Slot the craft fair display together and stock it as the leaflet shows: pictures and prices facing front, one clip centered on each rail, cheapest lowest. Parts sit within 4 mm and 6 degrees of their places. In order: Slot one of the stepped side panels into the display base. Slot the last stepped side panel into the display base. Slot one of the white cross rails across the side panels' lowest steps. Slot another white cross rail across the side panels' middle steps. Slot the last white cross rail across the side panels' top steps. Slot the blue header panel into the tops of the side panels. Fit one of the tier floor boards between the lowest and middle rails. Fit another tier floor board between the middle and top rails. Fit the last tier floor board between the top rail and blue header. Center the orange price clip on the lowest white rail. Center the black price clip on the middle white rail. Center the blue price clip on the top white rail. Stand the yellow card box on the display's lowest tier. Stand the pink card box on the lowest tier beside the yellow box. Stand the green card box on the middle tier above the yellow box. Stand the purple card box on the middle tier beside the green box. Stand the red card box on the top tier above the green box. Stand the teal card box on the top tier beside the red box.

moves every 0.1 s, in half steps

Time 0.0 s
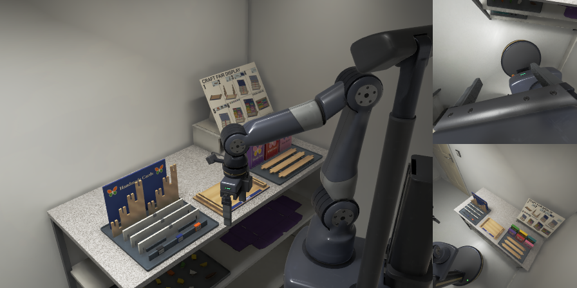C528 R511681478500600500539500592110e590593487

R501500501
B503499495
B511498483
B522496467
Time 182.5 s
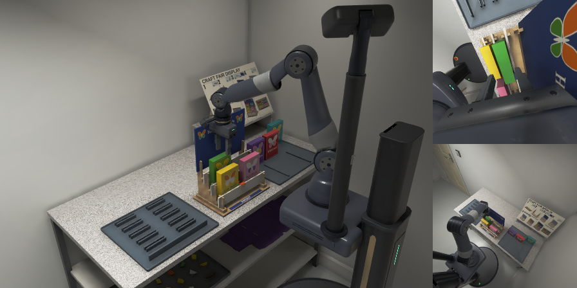C528 R505700606499600501431499572046e571599574

R548498525
R558504537
R571508549
R579514556
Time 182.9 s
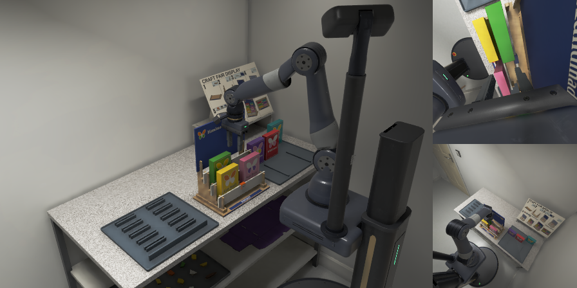C528 R519702615499600501431499572046e578597575

R579518559
R576520562
R575520566
R572522569
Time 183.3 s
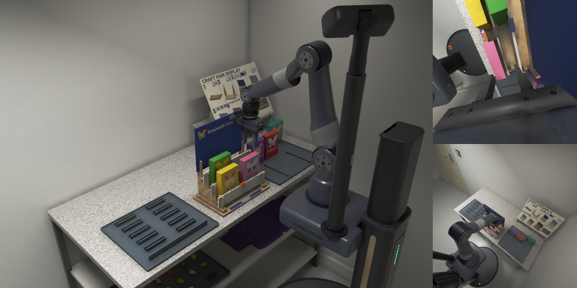C528 R536706629499600501431499572046e582597579

R568524571
R560526577
R550526584
R531526591
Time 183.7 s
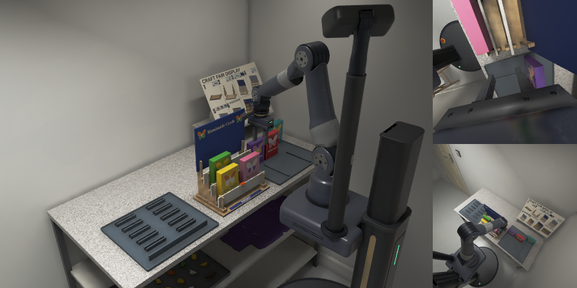C528 R548712646499600501431499572046e583600588

R513526596
R498526596
R491524592
R488522578
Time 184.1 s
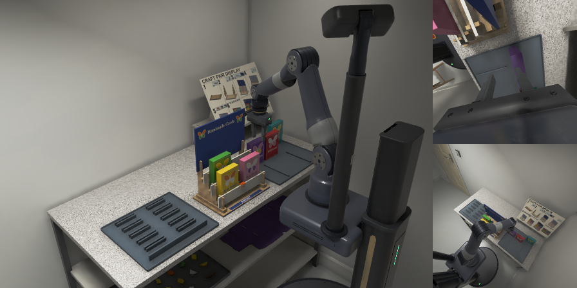C528 R547718667500600501431500572046e579608604

R488520560500500500500
R493520540
R497520524
R498512511
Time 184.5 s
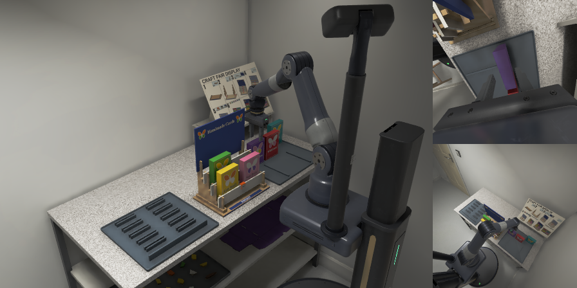C528 R546722675500600500431500572046e576614612

R499506504
hold
hold
R501498499
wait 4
R500498497
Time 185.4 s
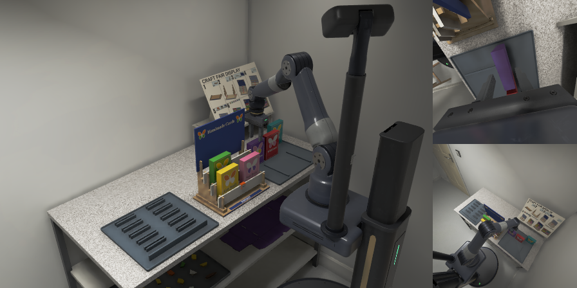C528 R546723675500600500431500572046e576615613

hold
hold
hold
R501516499
R501532496501500499500
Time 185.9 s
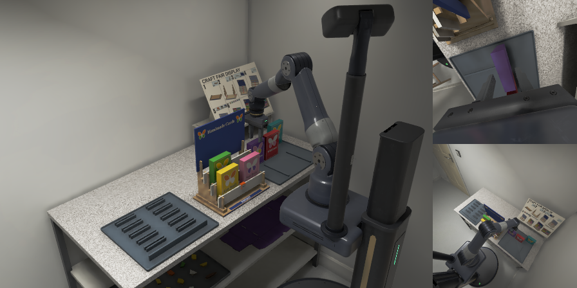C528 R545725675500600500431500572046e575615613

R501540496
R501534499
R503520500
hold
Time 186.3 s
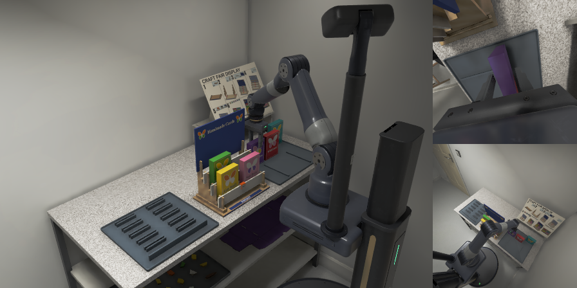C528 R545731675501600501431500572046e574618616

R501498499
R501498499500500500460
R500498500500500500460
R500498500500500500460
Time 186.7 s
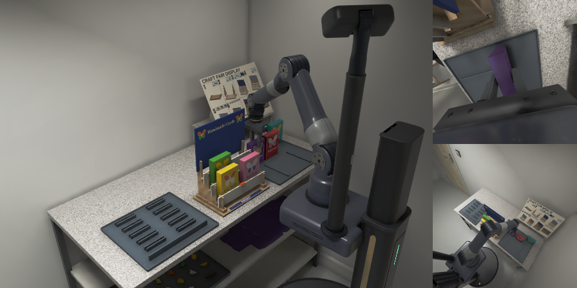C528 R545731675501600501431500572032e574618616

hold
hold
hold
R501496499
R503480497
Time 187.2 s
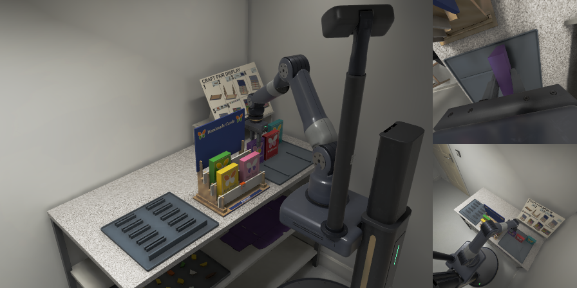C528 R545731675501600501431500572027e574618616

R501460496
R507436487
R510420477
R513410468
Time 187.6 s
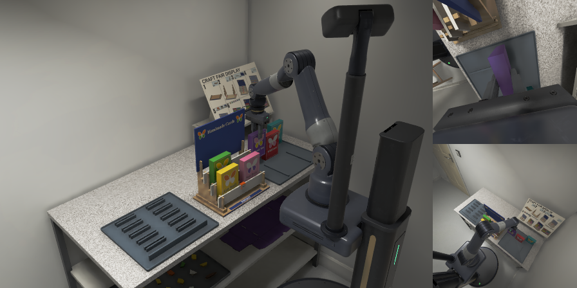C528 R547716671501600501431500572027e577612609

R510408463
R508410456
R504412452
R498418446
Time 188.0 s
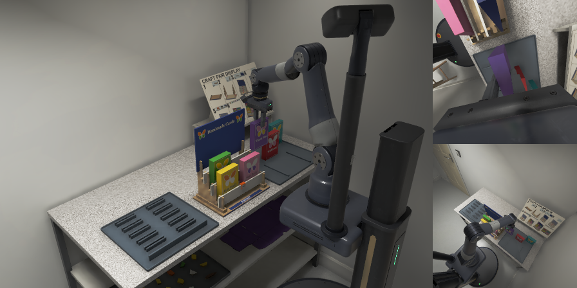C528 R548699663501600501431500572027e583602595

R489426438499500501500
R474442430
R461462424
R449480423
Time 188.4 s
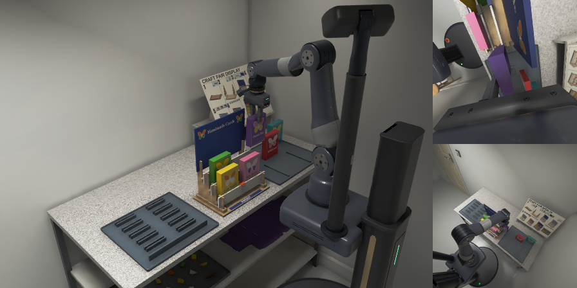C528 R541686646500600501431499572027e586597582

R443494423
R448502433
R457506444
R468510455
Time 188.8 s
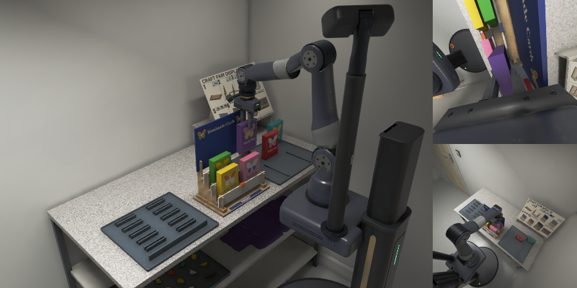C528 R530687632500600501431500572027e585596577

R476512461
R483514471
R491514481
R495510490
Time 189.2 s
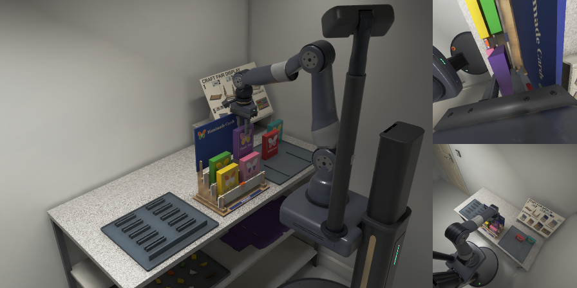C528 R527690627500600501431499572027e584596575

R498504496
hold
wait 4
R501500501
hold
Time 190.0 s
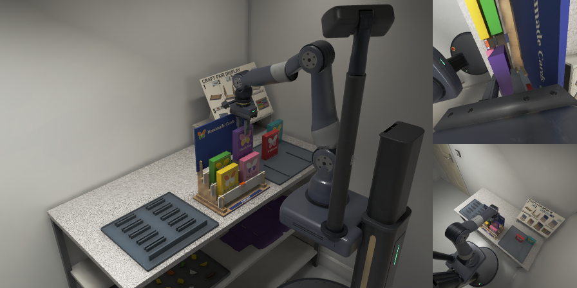C528 R526691626500600501431499572027e584596575

hold
R503498500
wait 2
R501508501
R500520503
R500536506
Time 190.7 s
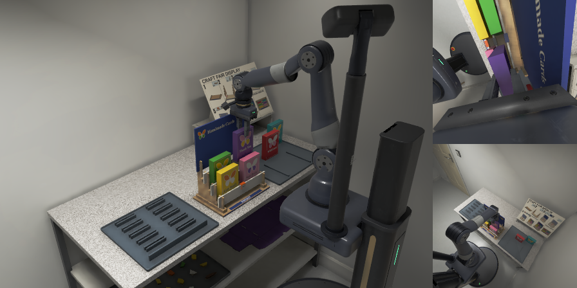C528 R526692627500600501431499572027e583596576

R502550504
R500556503
R500556503
R500548503
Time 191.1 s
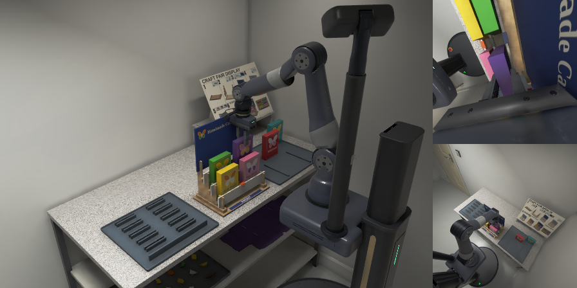C528 R526705628500600501431500572027e578598581

R501538501
R503524500
R501514499
hold
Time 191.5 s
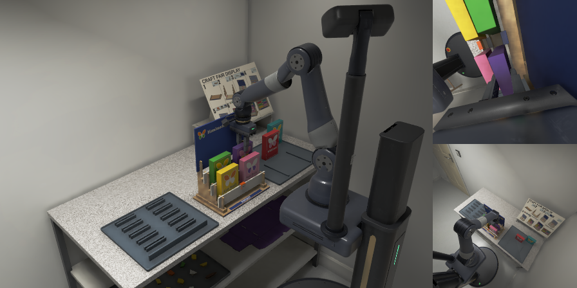C528 R526711628500600501431499572027e575600583

R501502499500500500513
hold
hold
hold
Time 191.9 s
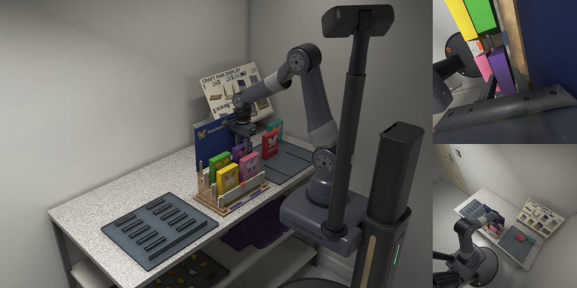C528 R526712628500600501431500572040e575600583

hold
hold
R501478501
R501458501
R503452500501504501500
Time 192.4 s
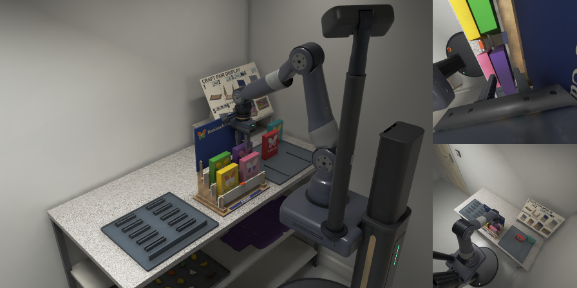C528 R526706628500600501431499573040e577599582

R506460500500506503500
R511472502499508501500
R517484508499512501500
R520492510500514503500
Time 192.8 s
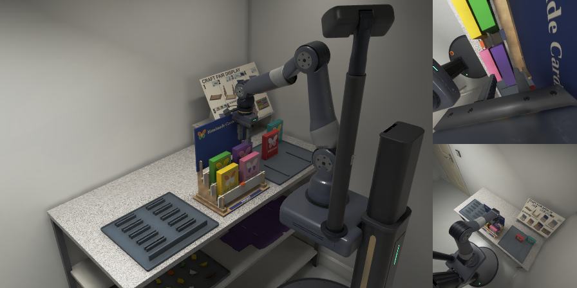C528 R529701629498600501437498578040e581597579

R526496510500516506500
R535500516500522506500
R542502525500528506500
R545504533500532508500
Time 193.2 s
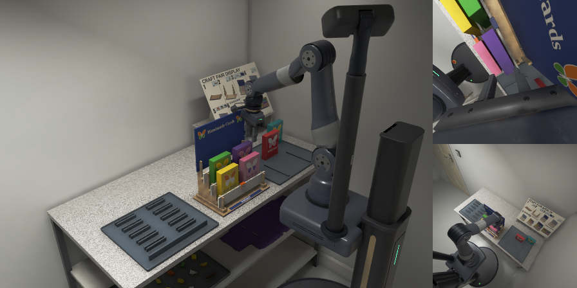C528 R535701632494600501450496586040e585596578

R544508541500534508500
R539510547500534508500
R533512552500534508500
R531514555500534508500
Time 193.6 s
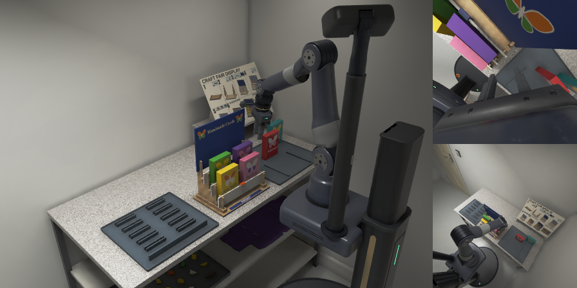C528 R544703644487599504477493597040e588597582

R529514557500534508540
R528514558500536508540
R527516560502536507540
R525518561502534507540
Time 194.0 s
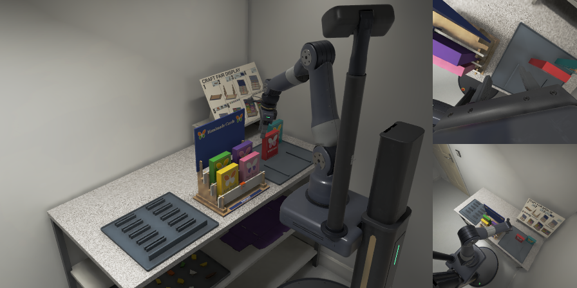C528 R550707657483598508504493600066e588599589

R527516560500534508540
R528516561502534510540
R527518560502536510500
R525518561500536508500
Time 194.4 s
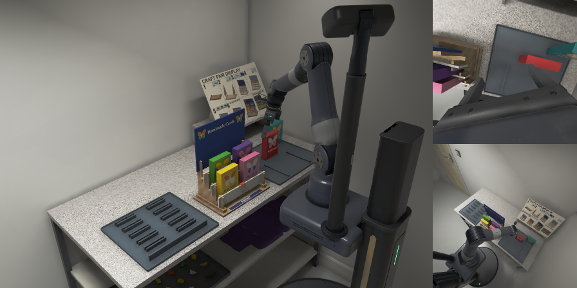C528 R555711669479597513528493596097e589602598

R525516561500534508500
R528518561500534508500
R527520560500534508500
R525520558502534507500
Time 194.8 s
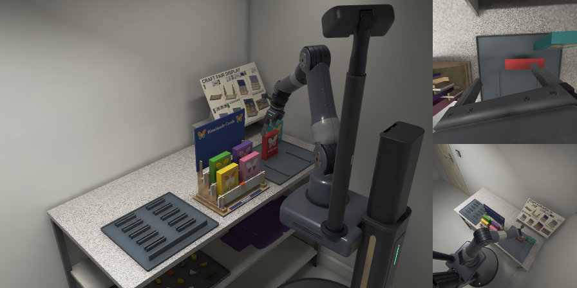C528 R562715684477595519555497583110e590607607

R525520556502532507500
R519516545502526507500
R516514533500520506500
R509516522500514503500
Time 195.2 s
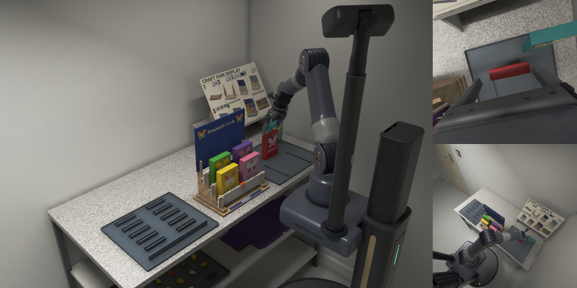C528 R565719693476594523569500572110e591611614

R508520512501510501500
R505514507
R503504503
hold
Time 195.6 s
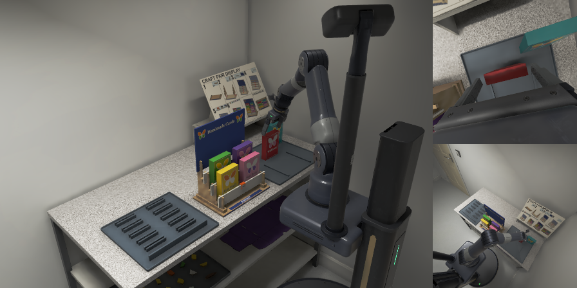C528 R566722695477594525572499570110e591613616

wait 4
R500500497500502500500
hold
hold
hold
R501510499
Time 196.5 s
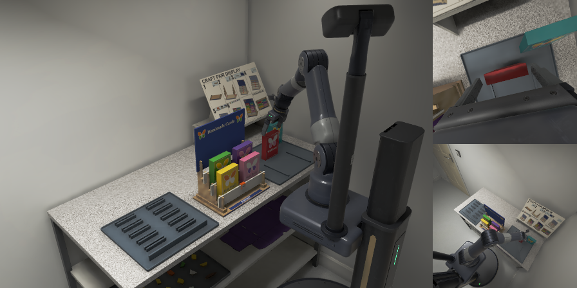C528 R566722695477594525572499569110e591613616

R501522499500500503500
R500530500
R500530500
R500520497
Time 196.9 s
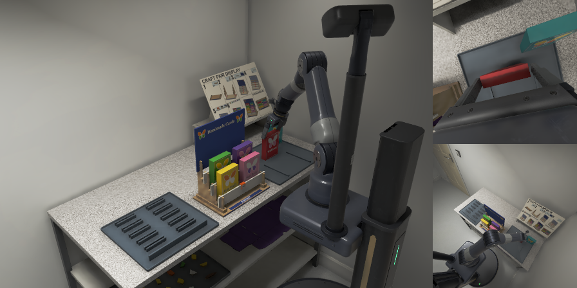C528 R566727695476594525572500569110e591616619

R500510497
hold
hold
R501498499500500500460
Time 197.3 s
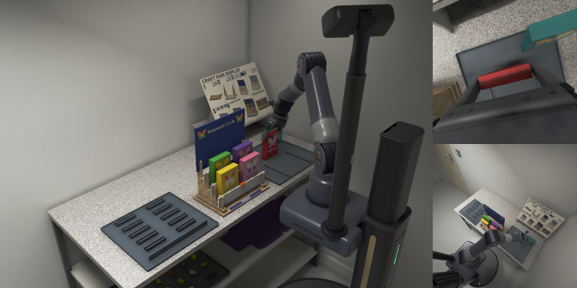C528 R566730695476594525572500569110e591616620

R501498499500500500460
R501498499501500499460
R501498499501500499490
R500496497500500500490
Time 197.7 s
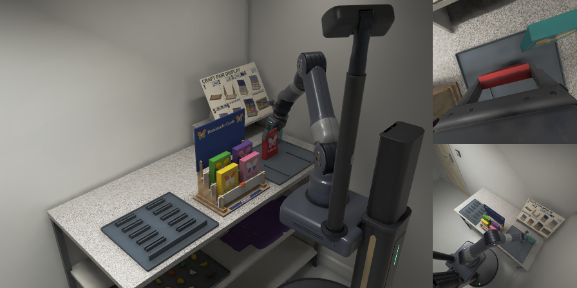C528 R566729695476594525572500569099e591616620

R500478497500500500490
R498456493500500500490
R491436478
R481422458
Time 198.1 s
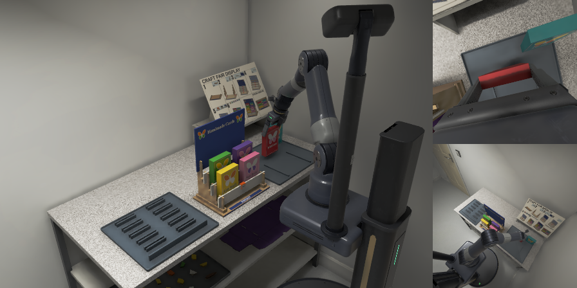C528 R566723694476594525572500569099e591612614

R475416444
R472416436
R470420435
R468420435
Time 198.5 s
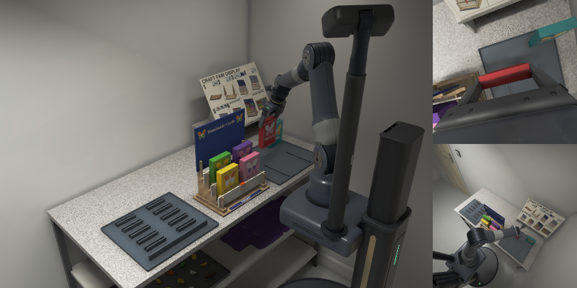C528 R559703680476594525572500569099e591601597

R468420435500500500500
R468420435
R466422433
R463426434
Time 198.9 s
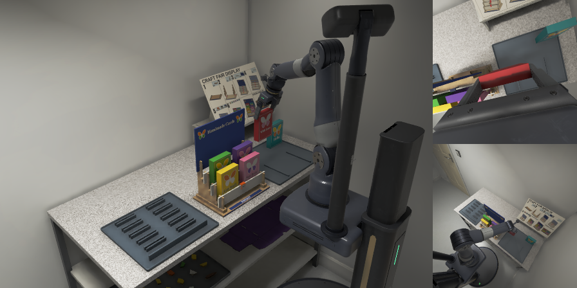C528 R552686666477594526572499569099e594595579

R456428432
R449434431
R442446430
R433458428
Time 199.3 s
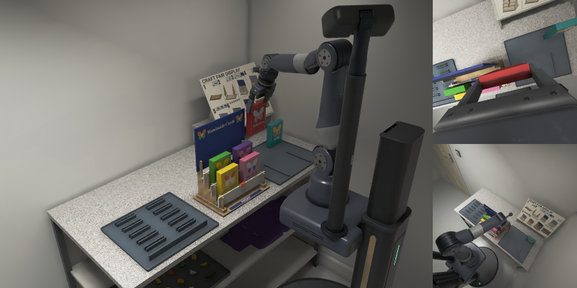C528 R541672650477594526573499569099e597593567

R428474428
R426486427
R425494425
R425500425
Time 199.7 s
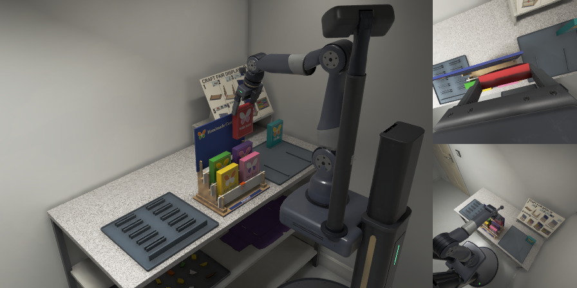C528 R524668634477594526573499569099e598593563

R423504427
R423508430
R425514437
R427518446
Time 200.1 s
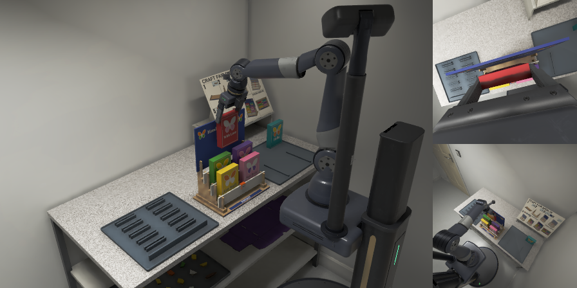C528 R509670620476594526573499569099e593593564

R439524460
R452526472
R470526483
R484524491
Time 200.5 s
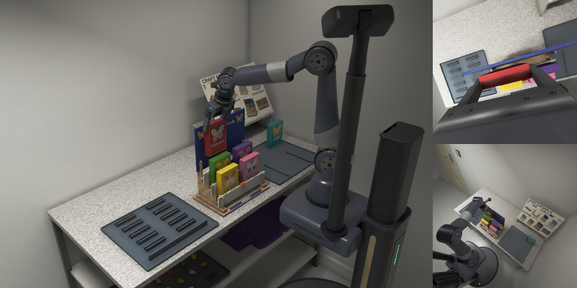C528 R497675612476594526572500569099e585595566

R493516496
R499508499
hold
hold
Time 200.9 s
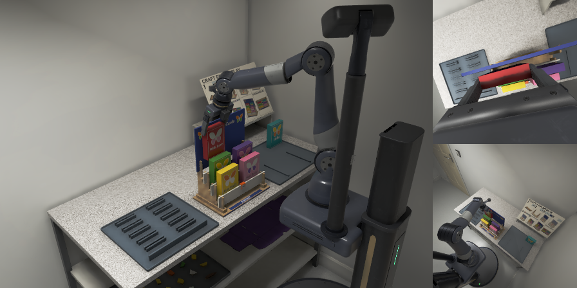C528 R495678611476594525572500569099e583595567

hold
hold
hold
R503498503
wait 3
R501508501
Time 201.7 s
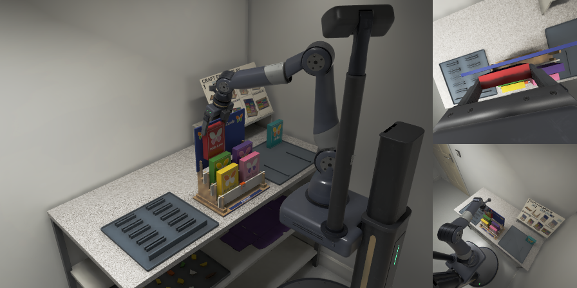C528 R495678611476594525572500569099e583595567

R500522503499500501500
R499538504
R499550501
R497556500
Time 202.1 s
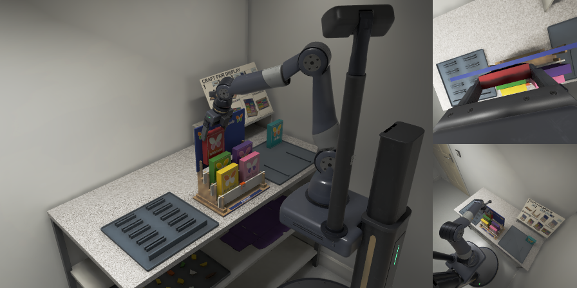C528 R494687612476594525572501569099e580596568

R497556500
R500548500
R503538500
R503524500
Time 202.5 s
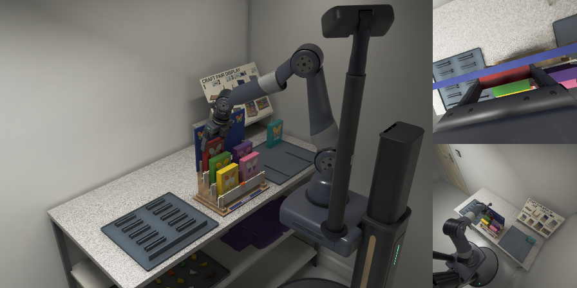C528 R494698612475594525572501569099e575598570

R501512501
R503506500
R503502500500500500511
hold
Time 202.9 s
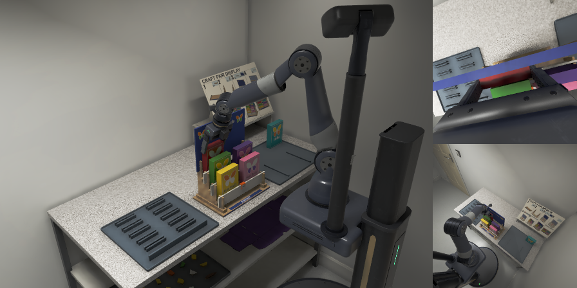C528 R494700612475594525572501569101e574598571

hold
hold
hold
hold
R507480495
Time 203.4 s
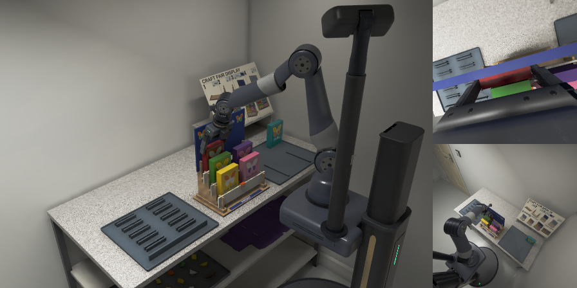C528 R494699612476594525572501569110e574598571

R512460492
R518454495
R523462502
R530476514
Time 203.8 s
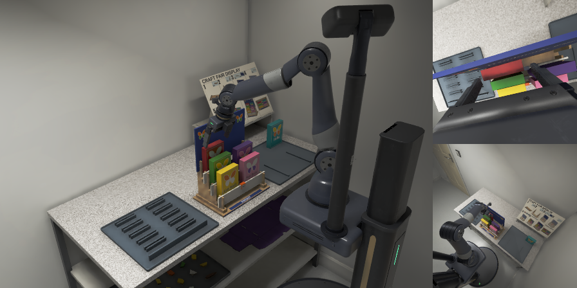C528 R497691611475594525572501569110e580596568

R539488528
R551496545
R562500557
R575504566
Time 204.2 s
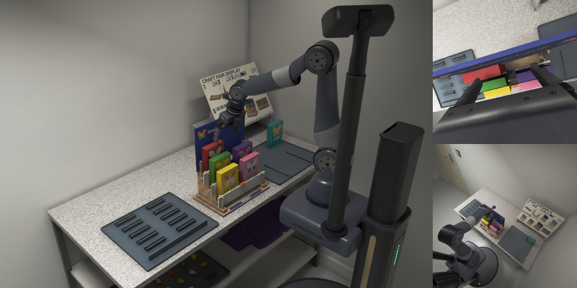C528 R510690622475594525572501569110e586594568

R581508572
R581512572
R581516574
R579516573501500499500
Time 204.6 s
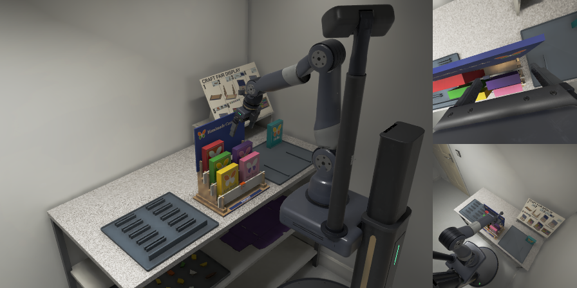C528 R525693636475594524572501569110e591594570

R581520574
R575520575
R574522579
R569522585
